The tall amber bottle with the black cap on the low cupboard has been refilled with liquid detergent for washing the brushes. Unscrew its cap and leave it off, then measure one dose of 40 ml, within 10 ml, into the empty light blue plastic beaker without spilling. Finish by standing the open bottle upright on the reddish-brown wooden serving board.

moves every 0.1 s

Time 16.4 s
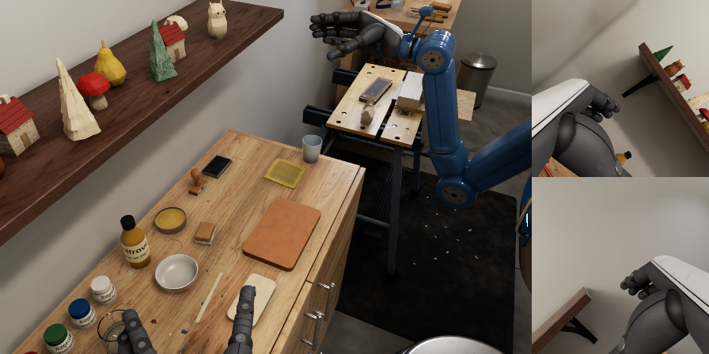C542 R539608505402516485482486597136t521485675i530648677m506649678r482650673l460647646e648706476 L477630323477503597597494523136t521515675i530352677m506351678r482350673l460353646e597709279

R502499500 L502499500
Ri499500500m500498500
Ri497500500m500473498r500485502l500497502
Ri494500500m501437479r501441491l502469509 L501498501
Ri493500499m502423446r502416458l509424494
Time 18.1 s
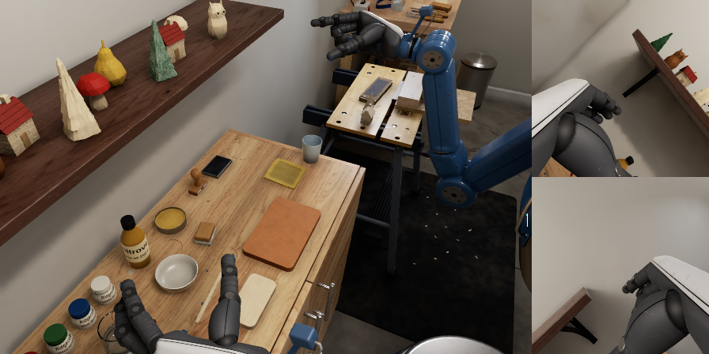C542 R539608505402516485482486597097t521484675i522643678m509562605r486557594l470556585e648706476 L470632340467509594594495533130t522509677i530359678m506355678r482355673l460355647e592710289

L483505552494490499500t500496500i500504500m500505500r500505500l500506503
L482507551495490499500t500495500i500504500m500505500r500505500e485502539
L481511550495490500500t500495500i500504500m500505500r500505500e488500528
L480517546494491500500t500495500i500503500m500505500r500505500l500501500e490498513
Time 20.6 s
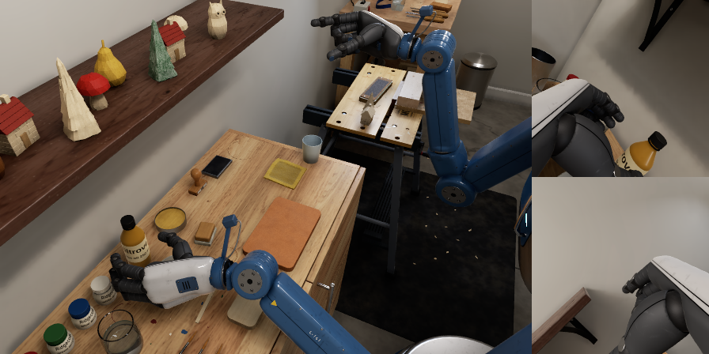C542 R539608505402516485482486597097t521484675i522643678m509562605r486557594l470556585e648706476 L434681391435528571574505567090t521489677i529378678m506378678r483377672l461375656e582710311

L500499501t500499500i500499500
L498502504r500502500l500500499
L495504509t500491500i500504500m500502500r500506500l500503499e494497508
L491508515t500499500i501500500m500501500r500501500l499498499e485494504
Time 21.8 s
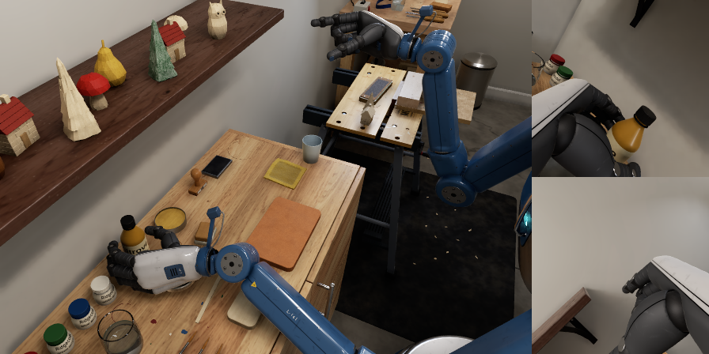C542 R539608505402516485482486597097t521484675i522643678m509562605r486557594l470556585e648706476 L424690405435528571574505567065t521476677i530390678m506389678r483389673l461386655e572706317

Lt500499500i500503500m500503500r500503500l500502500
Lt500501500i500504500m500505500r500505500l500505500
Lm500504500l500505500
Lt500502500i500501500m500505500r500505500l500505500
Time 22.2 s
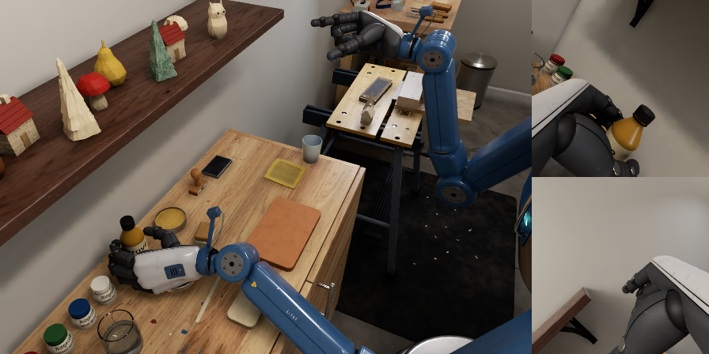C542 R539608505402516485482486597097t521484675i522643678m509562605r486557594l470556585e648706476 L424690405435528570574505567056t521473676i530395678m506395678r483394673l461391655e571706317

Lt500499500i500502500m499500500r500505500l500506500
Lt501479497i500512498m500504499r500506500l500505500
Lt503459489i499522495m500509497l500504500
Lt505449482i499528492m501515496r500504500l500503500
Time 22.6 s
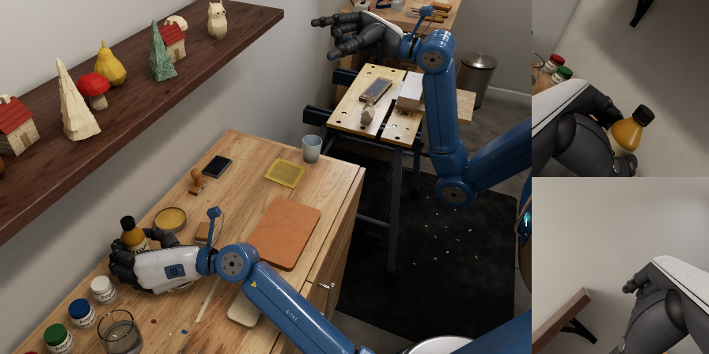C542 R539608505402516485482486597097t521484675i522643678m509562605r486557594l470556585e648706476 L424690405435528571574505567044t522464675i530399678m506397677r483398673l461397655e571706317

Lt504454483r500508498
Lt504454482i499530491m500516495r500509498l500504500
hold
Lm500516496
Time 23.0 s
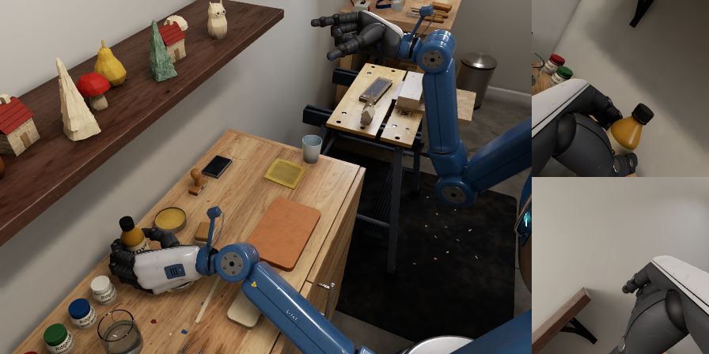C542 R539608505402516485482486597097t521484675i522643678m509562605r486557594l470556585e648706476 L424690405435528570574505567042t523463675i529399678m505399677r482400673l461401655e571706317

Li500530491r501508498
hold
hold
L503494501
L506488502500501500500
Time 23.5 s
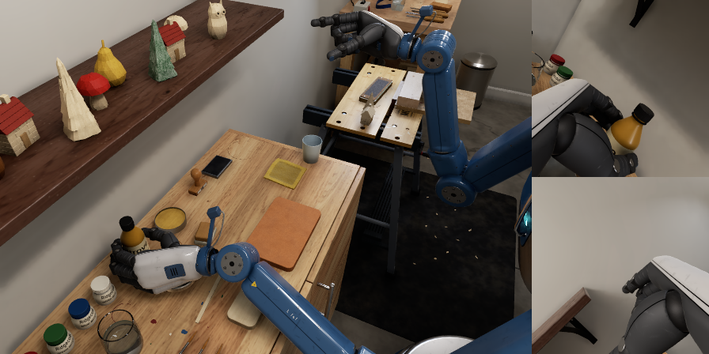C542 R539608505402516485482486597097t521484675i522643678m509562605r486557594l470556585e648706476 L424690405435529570574505567042t524463676i530400678m505399677r482401672l461401655e572706317

L513478506500503500500t501454481
R502499499t500501500 L520472509500505500500e495497490
R502500498501499499500 L531475514500508501500e498498484
R502502497502498497500t500502501i500502499 L540483519500511501500e501499479
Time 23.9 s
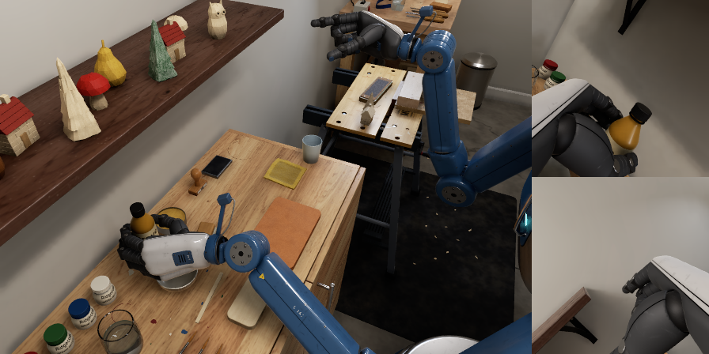C542 R539608505403516484482486597096t522485675i522643678m509562605r486557594l470556585e649706476 L433680410440529575579505561041t524463675i530400678m505400678r482401672l461401655e571705312

R503505494504497493500 L545492523500513501500
R504508491506495490500t500504501i500501500 L545495523500514501500
R504510489507494488500t500507502i500501500l500500499 L546498523500515501500t500455482e502498475
R503512488508493486500t500516503i500492502m500500497r500501497l500500497 L546498523500515501500e499496475
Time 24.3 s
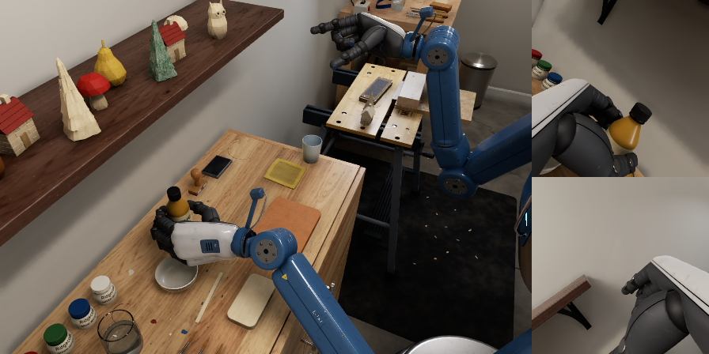C542 R540612502407530480474481595091t522489676i522641679m509562605r486557594l470556585e652703485 L453679420454528584589506546041t524463675i530400678m505400678r482401672l461401655e574706303

R503512487509492485500t500503500i500500499m500500501r500501500l500499500 L546499523500515501500e498495477
R503512487509492484500t500506501i500494501m500500499r500500499l501500500 L546498524500515501500
R503512487508492484500t500520502i500480502m500500497r500500498l501501498 L546498524500515501500
R503513486508492484500t500498499i499507498m500500501r500500501l500500501 L546498524500515501500
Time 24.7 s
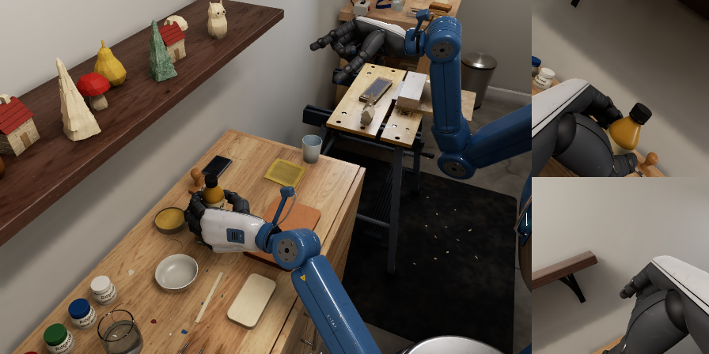C542 R542619496418552476459477588070t522502679i522625682m509562603r486557592l470556583e653696498 L473678431472528592596507527041t523463675i530401678m505400678r482401672l461401655e575705296

R503513486509491485500t500495498i499513496m500500502 L545498523500515500500e489491484
R503512486509492485500t500489497i499518495 L545498524500515500500e486489485
R503513486509492484500t500499499i500503497 L546499524500515501500e486490488
R502513485509492484500t500503500i500497498 L546498524500515501500t499455482
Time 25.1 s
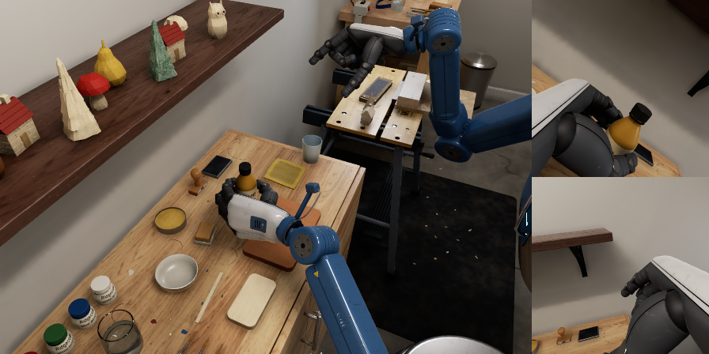C542 R544627490435572476445476580079t522498677i521634679m509562605r486557594l470555585e652687508 L493678442491528595599508507041t523463675i530401678m505400678r482401672l461401655e573703291

R502513485508492485500t500505500i500494499 L545498523499515501500
R502512485508492485500t500506500i500497500 L545497524500515501500
R502513485508492485500t500504500i500496500e491472523 L546498524500515501500e482489499
R502513485509492485500t500504500i500496500e495465529 L546498525500514501500e479488502
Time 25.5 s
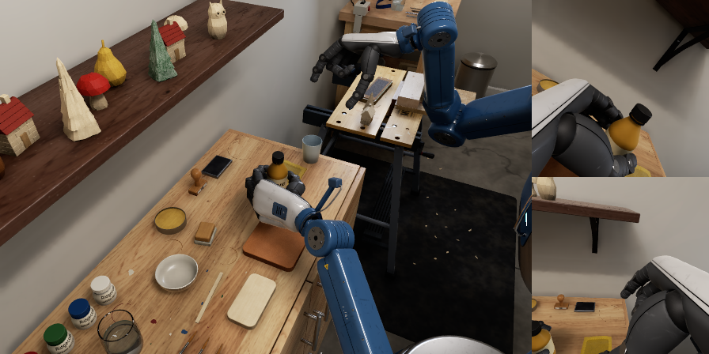C542 R545634484455587480431480570070t522504677i521628678m509562605r486557594l470555585e647678516 L514678453510529595599509487041t522463675i530401678m505400678r482400672l461401655e568700290

R502514485509492485500t500504500e494463528 L545498525500514501500e478487505
R502514485508492485500t500505500i500495500e491464523 L545498524499515500500e478488508
R501514484508492485500t500507500i500496500e488465519 L543500523499514500500e479488510
R501514484508492485500t500505500i500495500e485467516 L540501521500512501500e481490511
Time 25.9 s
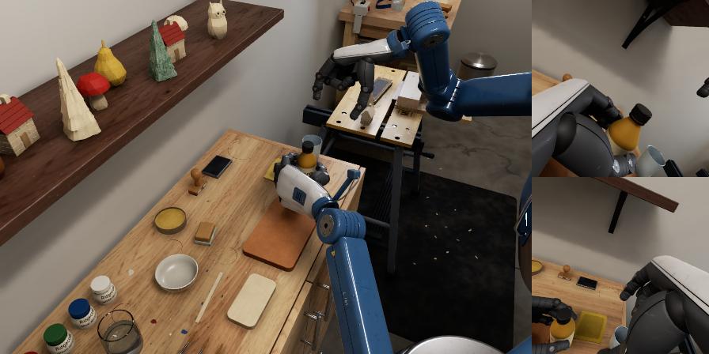C542 R547641479477597489421488560061t522510677i521622678m509562605r486557594l470555585e643662527 L533679464528530591594510468041t522463675i530401678m505400678r482400672l461401655e561697293

R502515484508492485500t500506500i500496500e484469512 L532506517500510501500e487493510
R502518484507492486500i500494500e487472510 L525510513500508500500e492496508
R501524487505494490500e497476511 L520513510500505500500e497499507
R501528492503496493500t500504500i500495500e507481513 L517515508500504500500e500502506
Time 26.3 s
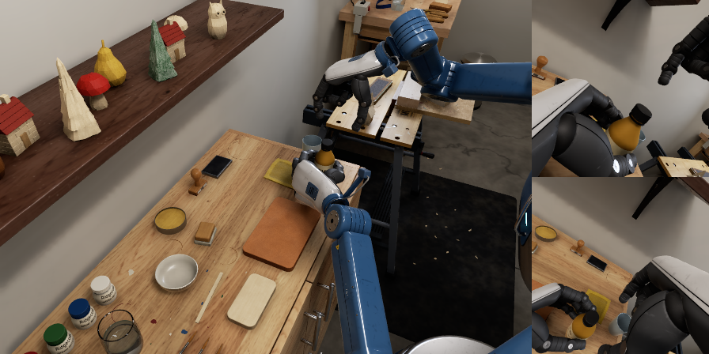C542 R549650474497600499414498550053t522515677i522616678m509562605r486557594l470555585e638650532 L545683470538530588590510457041t522463675i530401678m505400678r482400672l461401655e559696297

R502524496i500495500e511487511 L513514506500503500500e501502505
R501515498t500504500e511493507 L509510504
R500507498t500504500e507498503 L505504501500501501500
Rt500508499i501492499m500500499r500500499l501500499
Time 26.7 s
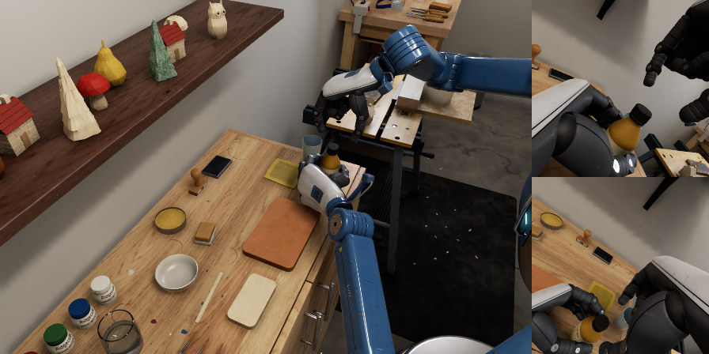C542 R549658473500600500413500549046t522519677i522611678m509562605r486557594l470555585e642646535 L550688473541530586589510455041t522463675i530401678m505400678r482400672l461401655e561697298

Rt501521497i502478496m500500496r500500496l501501497
Rt499500500i500501500m500500501r499500500l501500500
Ri499509501m500500502r500500501l500500501
hold
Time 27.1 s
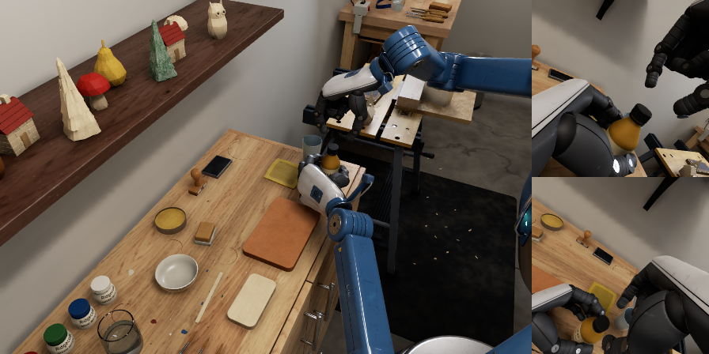C542 R549658473500600500413500549037t521526676i522607678m509562605r486557593l470555584e642646535 L549688473541530586588511455041t522463675i530401678m505400678r482400672l461401655e560697298

R501498499t500496500r500500501
R501497498
hold
R501498498
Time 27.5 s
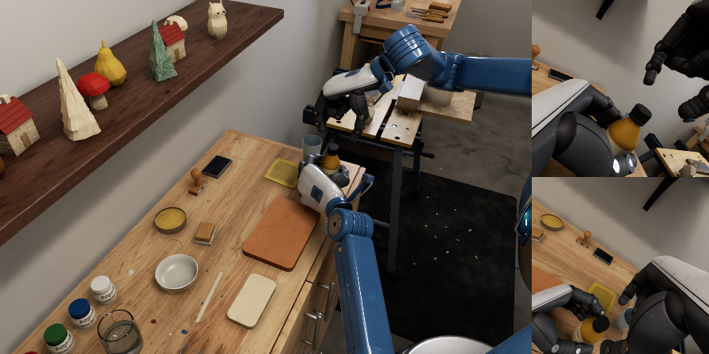C542 R549658473500600499413500549043t521522676i522611678m509562606r486557594l470555585e642646535 L550688473541530586588511455041t522463675i530401678m505400678r482400672l461401655e560697298

Lt499455483i499528492m501515495
hold
L501499499498500500500
L501501500495500499500
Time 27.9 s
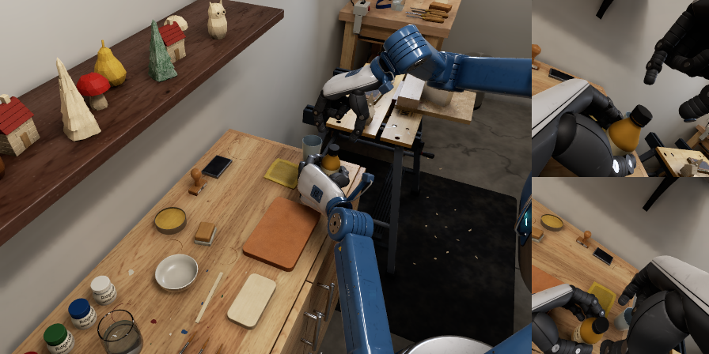C542 R549658473500600499413500549043t521522676i522611678m509562606r486557594l470555585e642646535 L550688473541532586588509454042t520464676i530402678m505400678r482400672l461401655e560697298

L500502500495500499500
L500503499497500500500
L500503498t502454482
L501503498
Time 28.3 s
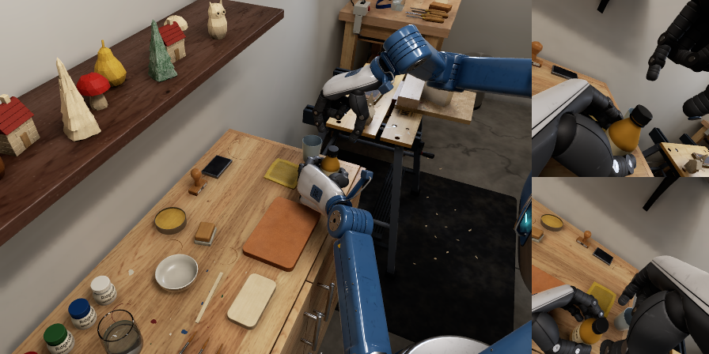C542 R549658473500600499413500549043t521522676i522611678m509562606r486557594l470555585e642646535 L549690473541535584589507454042t520464676i530402678m505400678r482400672l461401655e558695299

L501504499
L501499499
hold
hold
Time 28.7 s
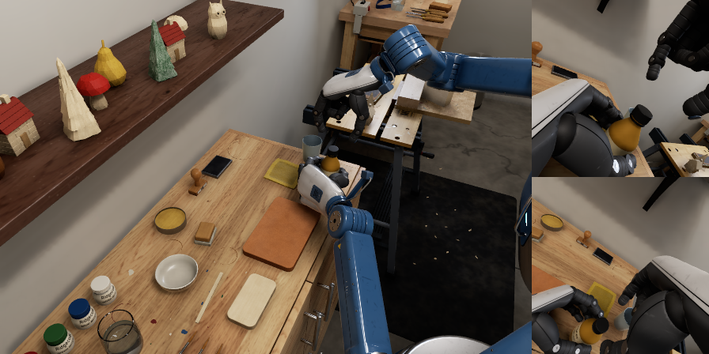C542 R549658473500600499413500549043t521522676i522611678m509562606r486557594l470555585e642646535 L550690473541535584589507454042t521464676i530402678m505400678r482400672l461401655e558696298

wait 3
Rt500502500
R500503498t500503500i500499500e501498501
R500507497500500501500t500511499i500491499m500500498r500500498l500500499e505497503
R500514497t500502500i500499500m501500500r500500501l501500500e508502502
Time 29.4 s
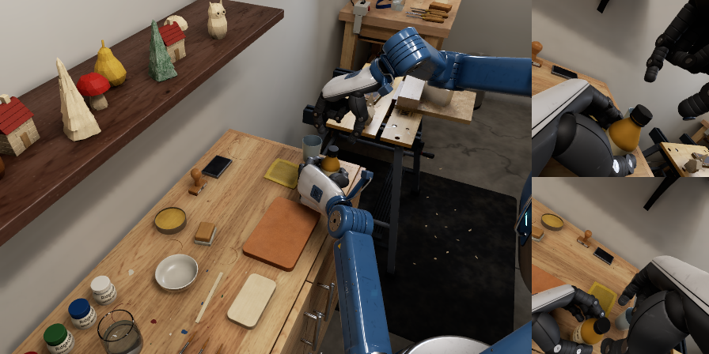C542 R549660473499600499413500549038t521526676i522609678m509562605r486557593l470555585e643645536 L550690473541535584589507454042t521464676i530402678m505400678r482400672l461401655e558696299

R500518496500500502500t500503500i500498500m500500501r500500501
R500520496t500502501i500497501m500500501r500500501
R501518497i500496500
R501513498t500504500i500496500
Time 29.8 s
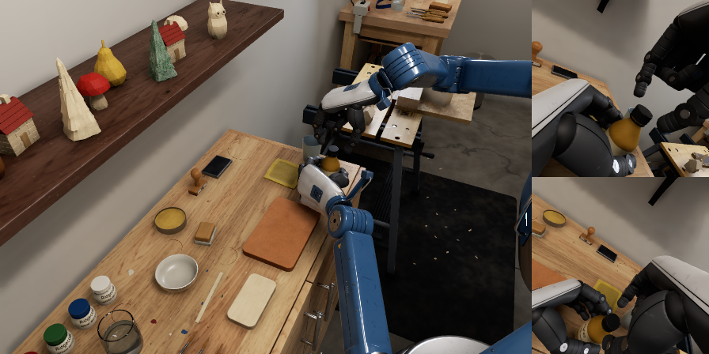C542 R549668472498600499413498549032t521530677i522604678m509562606r486557594l470555585e647648535 L550690473541535584589507454042t521464676i530402678m505400678r482400672l461401655e558696299

R501509498t500502500i500497500
R500504498t501515497i501485497m500500497r500500497l500500498
Rt500501500i499499500m500501500r500500499l499500500
Rt500499500i499500500m500500501r500500501l500500501
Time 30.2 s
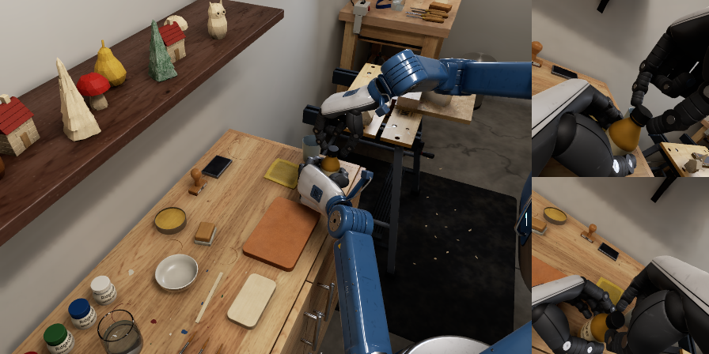C542 R548671471498600499413498549017t522540675i522595677m509562604r486557592l470555584e648650535 L550690473541535584589507454042t521464676i530402678m505400678r482400672l461401655e558696299

Rl500500501
R501499499t500499500r500500501
R501500499t500499500
R500501499t501510498i501491498m500500498r500500498l501500498
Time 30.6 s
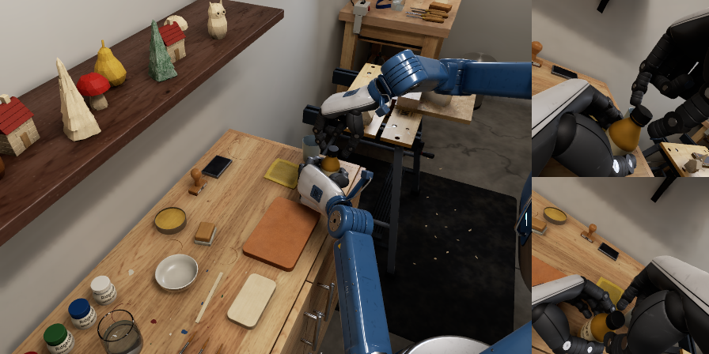C542 R549671471498600499413498549025t521534676i521599678m509562606r486557594l469555585e648650535 L550690473541535584589507454042t521464676i530402678m505400678r482400672l461401655e558696299

Rt500500501i500500501m499500500r500500499l501500500
Rt500502501i500498501r500500501
R501499499t499500501i499499501m500500501r500500501 Lt503454482m501515494
Rt500504500i500495500
